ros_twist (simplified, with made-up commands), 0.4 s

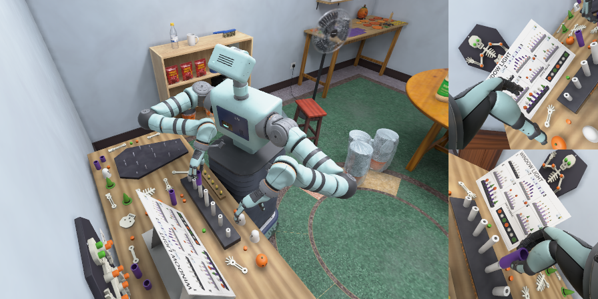R 370 31 179, 0 0 -100, 98 18 0, 20, tips 13 23 105, 19 55 105, 5 56 105. L 420 350 251, 0 0 -100, -91 42 0, 81, tips 13 10 103, 18 -89 104, 3 -90 105. Base. Camera 833 635 957, -55 -53 -65, -68 73 -2

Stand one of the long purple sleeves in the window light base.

right_twist: {linear: {x: -0.010, y: 0.002, z: -0.042}, angular: {x: 0.04, y: -0.06, z: 0.00}}
right_gripper: {position: 0.005}
right_thumb: {thumb_x: -0.001, thumb_y: -0.004, thumb_z: -0.002}
right_index: {index_x: 0.000, index_y: 0.000, index_z: 0.000}
right_middle: {middle_x: 0.000, middle_y: 0.000, middle_z: 0.000}
left_twist: {linear: {x: 0.000, y: 0.000, z: 0.000}, angular: {x: 0.00, y: 0.00, z: 0.00}}
left_gripper: {position: 0.081}
left_thumb: {thumb_x: 0.000, thumb_y: 0.000, thumb_z: 0.000}
left_index: {index_x: 0.000, index_y: 0.000, index_z: 0.000}
left_middle: {middle_x: 0.000, middle_y: 0.000, middle_z: 0.000}
cmd_vel: {linear: {x: 0.000, y: 0.000}, angular: {z: 0.000}}
